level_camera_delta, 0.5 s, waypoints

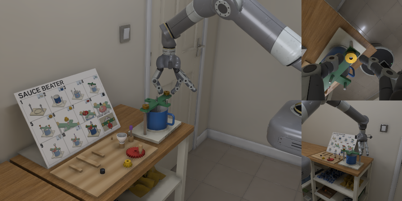R 91 497 1357, 0 100 1, 100 0 9, 37, tips 0 -32 175, 30 124 158, 0 29 178, -30 124 158. Camera 669, 1 38 93, 100 -3 0

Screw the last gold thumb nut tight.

R499500501499378500501t500500500i500500500m500500500r500501499
